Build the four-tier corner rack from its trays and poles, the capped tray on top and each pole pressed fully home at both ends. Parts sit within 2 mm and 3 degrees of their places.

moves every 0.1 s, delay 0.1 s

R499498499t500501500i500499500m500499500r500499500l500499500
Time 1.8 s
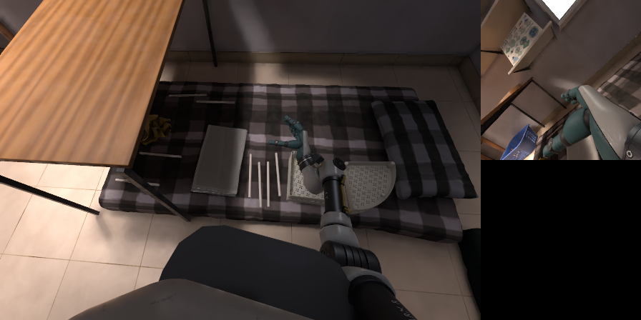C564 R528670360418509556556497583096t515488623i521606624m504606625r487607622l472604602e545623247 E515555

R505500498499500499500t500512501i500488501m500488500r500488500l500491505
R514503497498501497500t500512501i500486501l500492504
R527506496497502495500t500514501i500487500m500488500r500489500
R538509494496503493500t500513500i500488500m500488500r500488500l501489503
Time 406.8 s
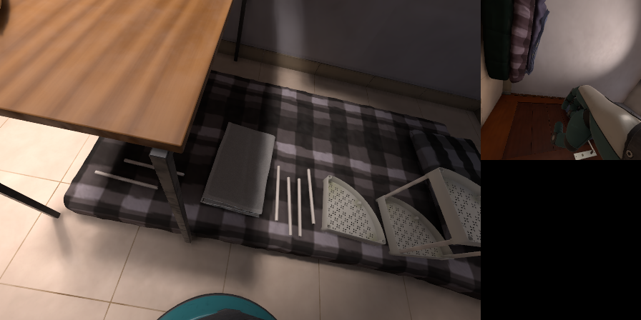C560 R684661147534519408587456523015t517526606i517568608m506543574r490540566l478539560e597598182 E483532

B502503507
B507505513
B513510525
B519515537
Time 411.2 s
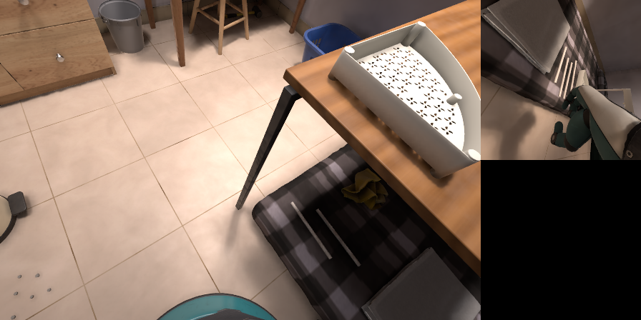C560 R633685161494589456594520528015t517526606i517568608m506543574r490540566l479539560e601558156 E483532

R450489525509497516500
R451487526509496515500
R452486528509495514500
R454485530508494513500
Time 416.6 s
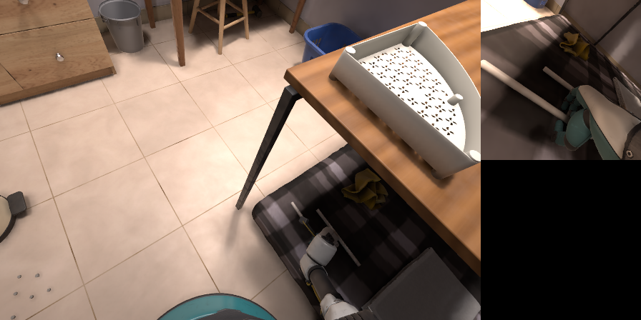C560 R611726289500600500586500550010t517529606i518565607m506543574r490540566l479539560e572621223 E483532

Rt500501500i500496500
Rt500502500i500495500
Rt500503500
Rt500503500i500496501
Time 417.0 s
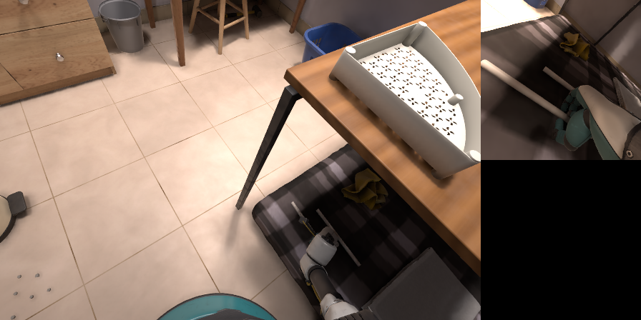C560 R611726289500600500586500550005t518532606i518561607m506543574r490540566l479539560e572621223 E483532

Rt500503500i500496501
Rt500501499i500498499
R499499498t501509495i502491495m500500498r500500498l500500498
Rt502516491i503485491m500500497r500500497l501500497
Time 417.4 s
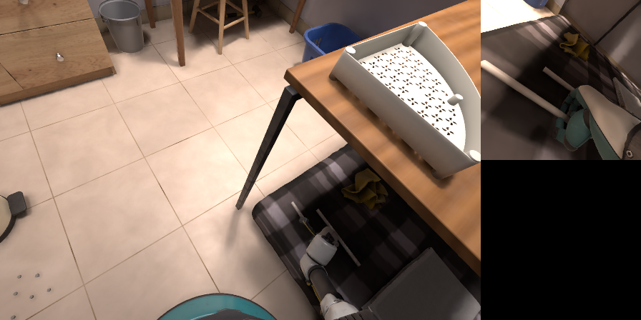C560 R611726289500600500586500550003t517533606i518559607m506543574r490540566l478539560e572621223 E483532

Rt502517490i503484490m500500497r500500497
Rt502517490i503483490m500500497r500500497l501501497
Rt503518491m500500497r500500497
Rt503517491m500500497r500500497l500500498
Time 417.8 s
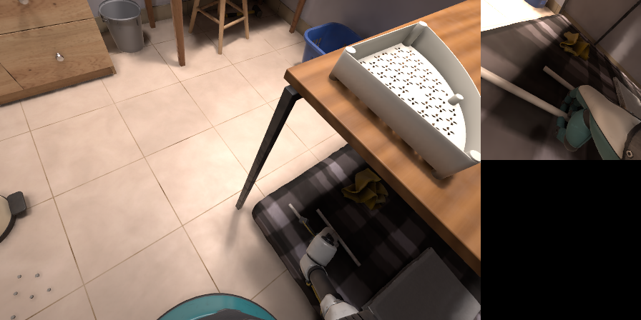C560 R611726288500600500586500550000t517536605i519558606m506543570r490540562l479540556e572621223 E483532

Rm500500497r500500497l500500498
Rl501498499
hold
Rm500500499
hold
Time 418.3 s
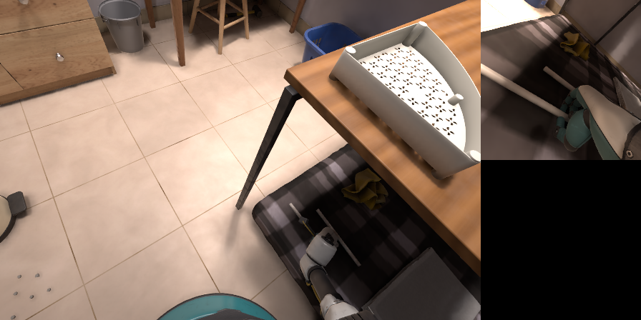C560 R611726288500600500586500550000t517536605i519557607m506544565r490540559l479538554e572621223 E483532

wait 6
R500492500
R500485501
R501478501
R500476500
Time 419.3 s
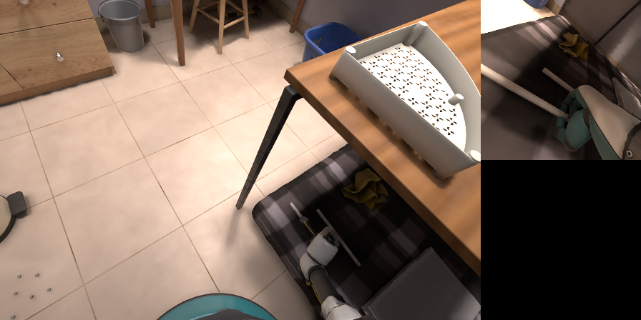C560 R611723289500600500586500550000t517536605i519558607m506544565r490540559l479538554e574620218 E483532

R500475499
R499477500
R500484500
hold
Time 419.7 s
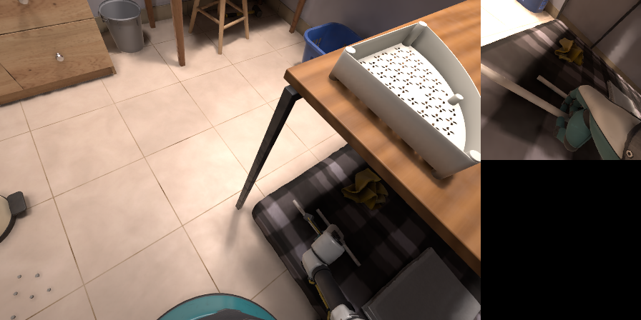C560 R611714289500600500586500550000t517536605i519558607m506544565r490540559l479538554e578618211 E483532

hold
hold
hold
R499490493498499498500
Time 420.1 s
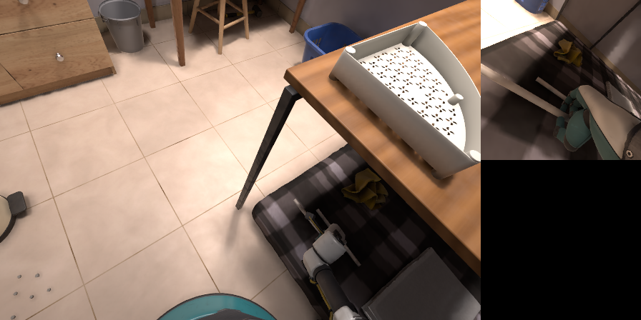C560 R611713289500600500586500550000t517536605i519558607m506544565r490540559l479538554e579618211 E483532

R498482485496497496500
R489477475496492498500
R478477468498488501500
R469479460501486506500
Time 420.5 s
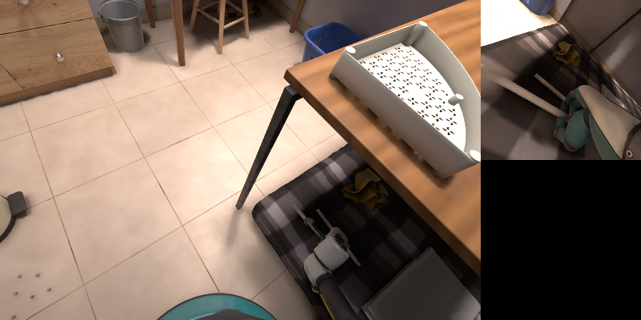C560 R607706280503600495581501559000t517536605i519558607m506544565r490540559l479538554e583615198 E483532

R469482457503488509500
R484485454501497510500
R501484454497507509500
R505477458496513510500
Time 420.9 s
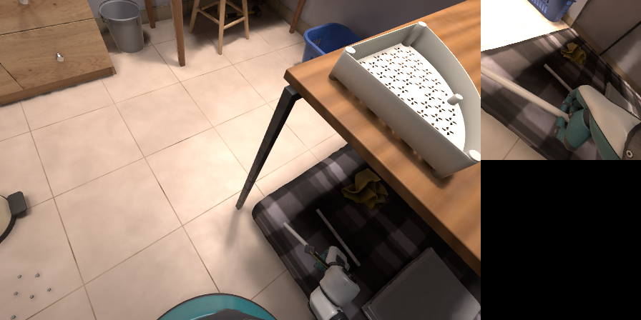C560 R599699261491599496577510563000t517536605i519557607m506544565r490540559l479538554e589603181 E483532

R498468465498514511500
R485462470500512513500
R474461472500508514500
R467464472500505515500
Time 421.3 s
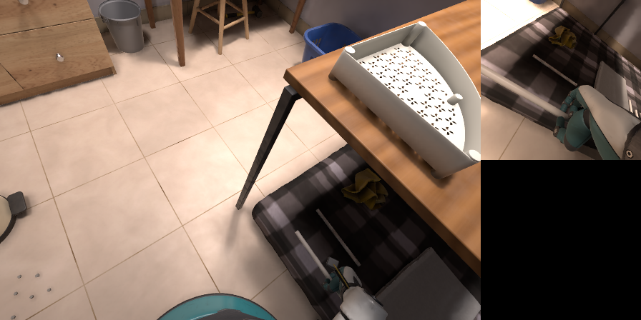C560 R593685248473596498583525549000t517536605i519557607m506544565r490540559l479538554e601586172 E483532

R465468469499504515500
R467472464496502515500
R471477458494500514500
R481487452492498512500
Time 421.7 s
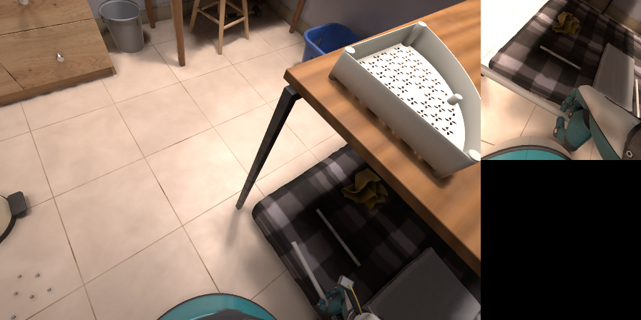C560 R579673234454589495578543545000t517536605i519557607m506544565r490540559l479538554e606570166 E483532

R490496446491496510500
R501503444491494507500
R509508445491493504500
R516511447491494502500
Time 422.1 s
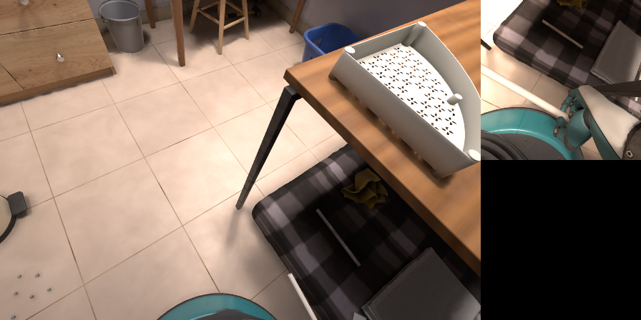C560 R577674211446582481570557544000t517536605i519557607m506544565r490540559l479538554e605558161 E483532

R520512448492495500500
R524513449492495498500
R526513451492496497500
R529512452492497497500
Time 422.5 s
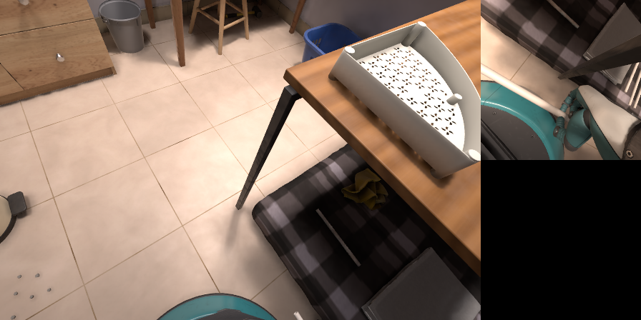C560 R587679190448579468568561541000t517536605i519557607m506544565r490540559l479538554e603555158 E483532

R532512454491498496500
R534512456490500494500
R536512459490501492500
R539512461490503490500
